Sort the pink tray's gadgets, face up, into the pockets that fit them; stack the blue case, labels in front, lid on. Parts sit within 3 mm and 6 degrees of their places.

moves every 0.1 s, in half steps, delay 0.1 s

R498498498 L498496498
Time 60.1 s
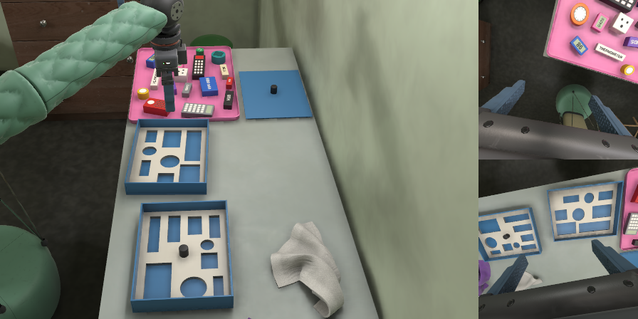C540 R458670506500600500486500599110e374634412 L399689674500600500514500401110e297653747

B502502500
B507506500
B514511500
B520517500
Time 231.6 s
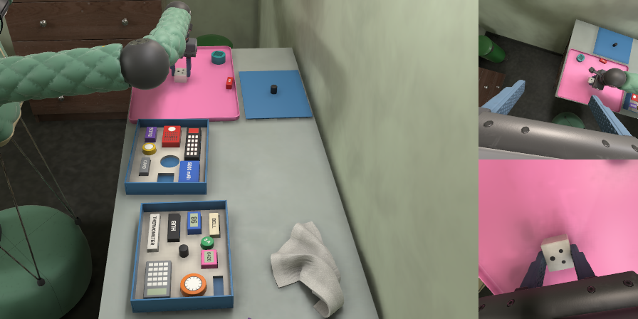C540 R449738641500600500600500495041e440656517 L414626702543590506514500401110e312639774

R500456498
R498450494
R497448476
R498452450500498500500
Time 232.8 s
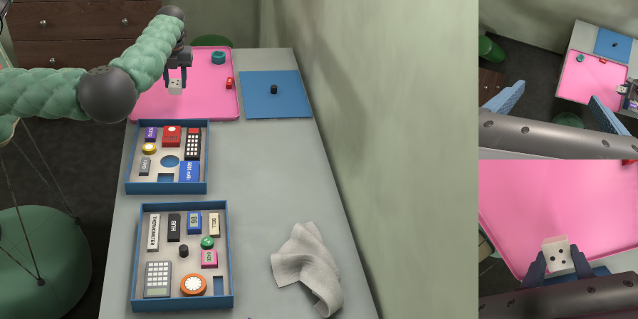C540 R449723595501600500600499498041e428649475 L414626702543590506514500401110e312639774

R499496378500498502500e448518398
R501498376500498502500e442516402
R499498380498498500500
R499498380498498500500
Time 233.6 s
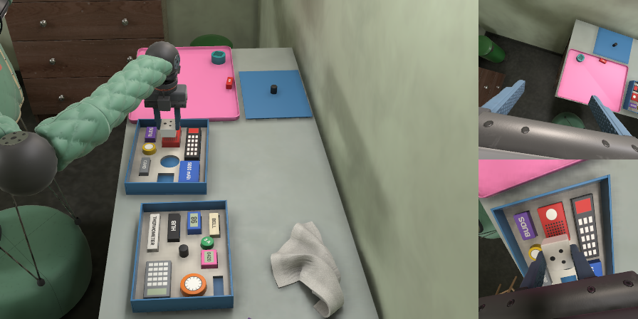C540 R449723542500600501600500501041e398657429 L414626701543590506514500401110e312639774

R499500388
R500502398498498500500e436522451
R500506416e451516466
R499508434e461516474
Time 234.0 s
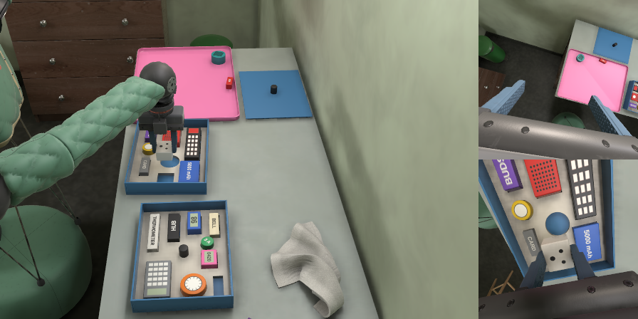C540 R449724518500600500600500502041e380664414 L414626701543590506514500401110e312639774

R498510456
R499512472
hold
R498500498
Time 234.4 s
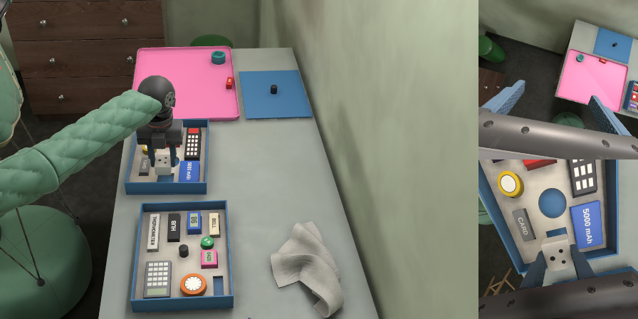C540 R450727509500600500600500502041e372667409 L414626701543590506514500401110e312639774

hold
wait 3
R498496502
hold
R498498502
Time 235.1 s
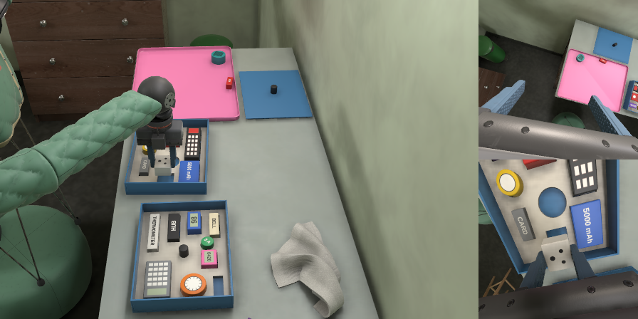C540 R449727509500600500600500502041e372667409 L414626701543590506514500401110e312639774

hold
hold
hold
R498508500
R498520500500498500500
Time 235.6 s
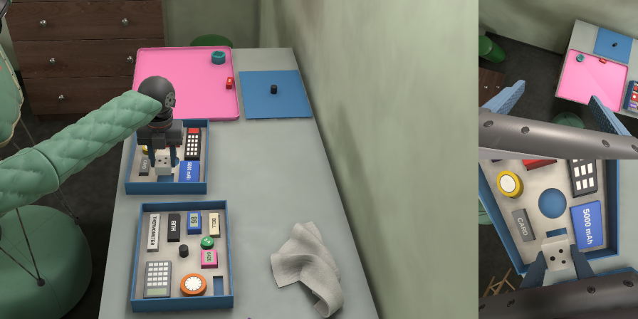C540 R449727510500600500600500502041e372667409 L414626701543590506514500401110e312639774

R498528500
R498526500
R498522500
R498518500
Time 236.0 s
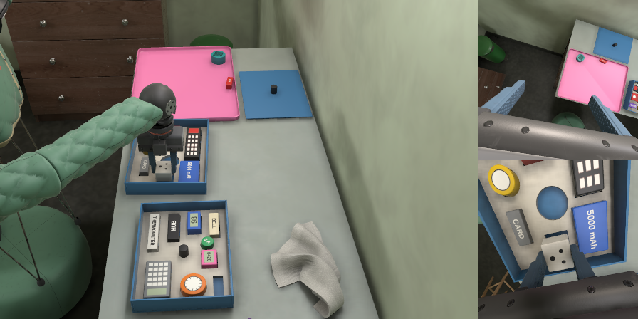C540 R450733510500600500600500503041e373669409 L414626701543590506514500401110e312639774

R498514500
R498512500
R498510500
R498510500
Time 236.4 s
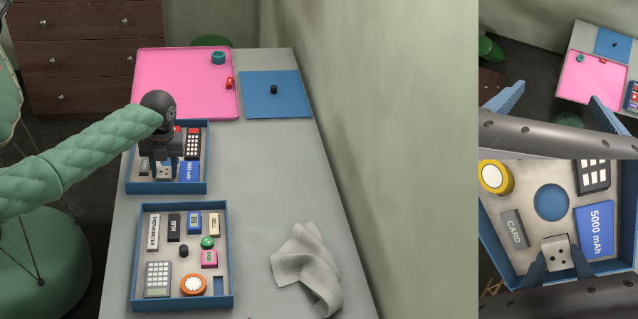C540 R449737510500600500600500503041e373670409 L414626701543590506514500401110e312639774

R498506500
hold
hold
R498500500500500500510
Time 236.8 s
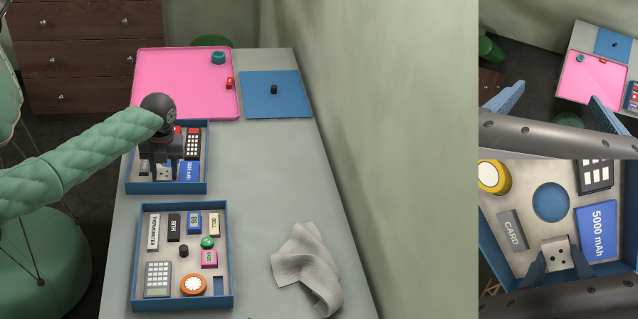C540 R449738510500600500600500503041e373671409 L413626701543590506514500401110e312639774

R498500500500500500506
hold
R498498500
hold
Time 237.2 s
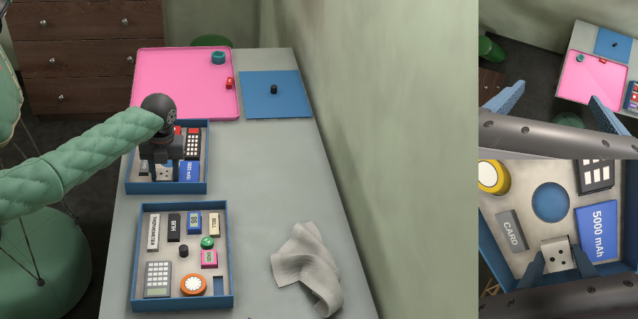C540 R450739510500600500600500503047e373671409 L414626701543590506514500401110e312639774

hold
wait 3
R498486500
R498472500e504488502
R498462500e504486502
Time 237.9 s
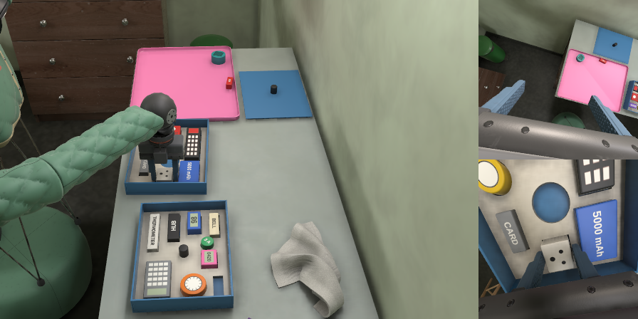C540 R450738510500600500600500503047e373671409 L414626701543590506514500401110e312639774

R500454504e508482506
R503456524500496500500
R506462548500492500519
R513470576500488500500
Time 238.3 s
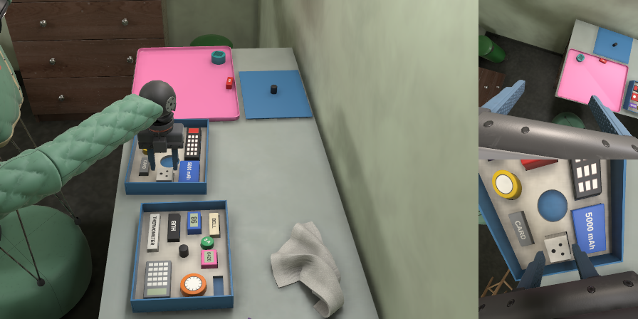C540 R450730512500600500600500504047e375667411 L413626701543590506514500401110e312639774

R518482601500486500500
R521490617500484500500e599468578
R519494623500484500500e602468590
R519496623500484498500e596476592
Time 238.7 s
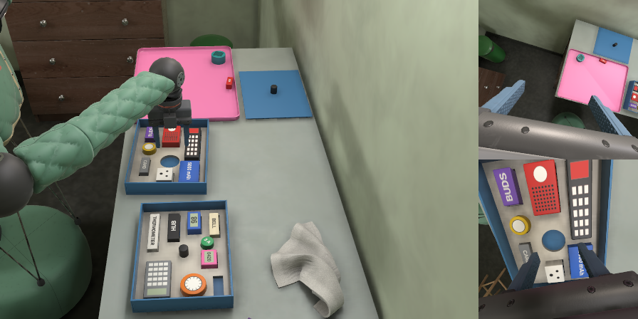C540 R454726533500600500599500515066e392661423 L414626701543590506514500401110e312639774

R519496623502484498500e594484602
R519498623502482500500e589486604
R521498625502482500500e585488611
R521496621500484500500e577492611
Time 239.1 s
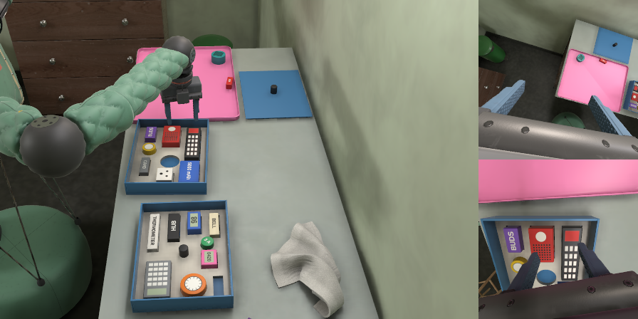C540 R459725560500600500596500527066e411656444 L414626701543590506514500401110e312639774

R521496619500484498500e571496615
R521498619502484498500e563500613
R519496619502484500500e557502616
R521496621502482500500e553506622
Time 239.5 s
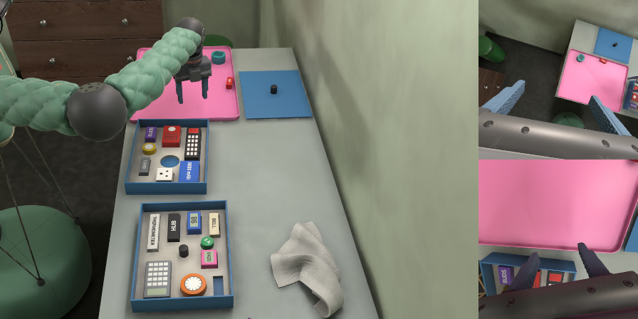C540 R464725588500600500592500539066e426653468 L414626702543590506514500401110e312639774

R521496621502482498500e547508624
R521498621502484498500e541512626
R521498621500484498500e535514629
R521496621500484498500e530516633
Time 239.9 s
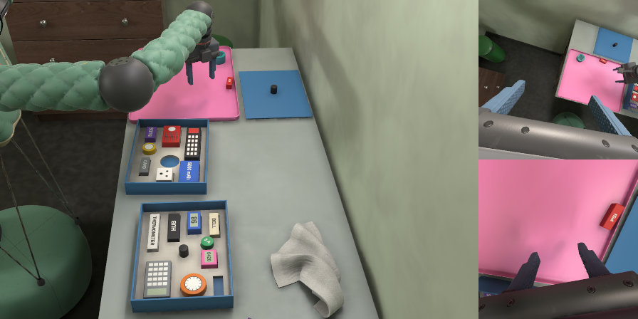C540 R469725615500600500586500551066e436653494 L414626702543590506514500401110e312639774

R521494623502482500500e522514633
R521498619502482500500
R521498619502484498500
R521498613502484498500
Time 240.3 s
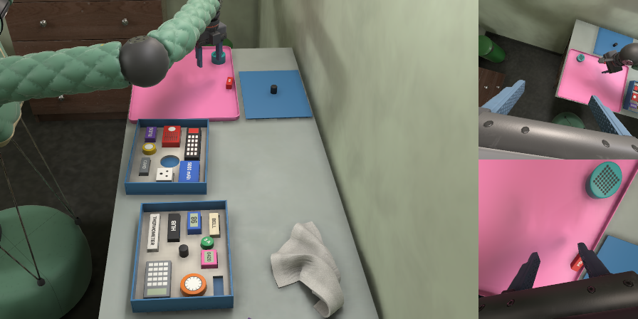C540 R474725643499600500579501562066e440655521 L414626702543590506514500401110e312639774

R518500605502486498500
R516506585500488498500
R513512566500490498500
R510516542502494498500
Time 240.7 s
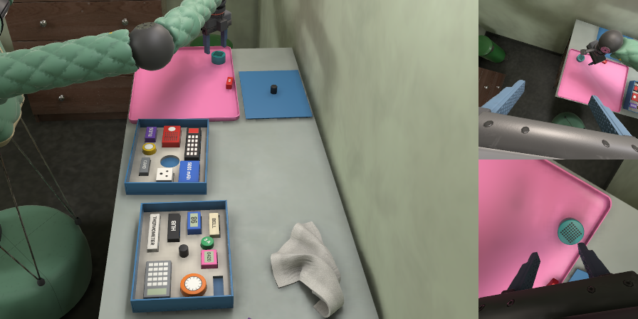C540 R478726666500600499572501570066e440659545 L414627702543590506514500401110e312639774

R505516520502496498500
R502510506
hold
hold
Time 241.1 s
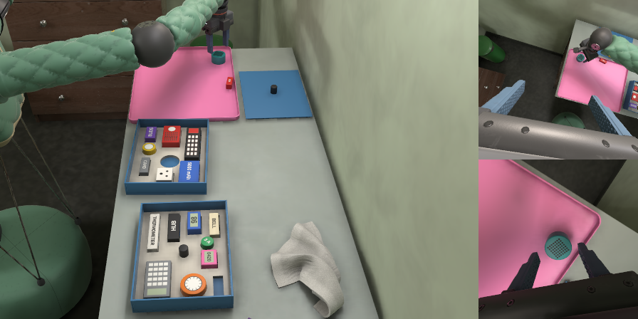C540 R479730673500600500569500573066e439662553 L414626701543590506514500401110e313638774

hold
hold
hold
R498496494
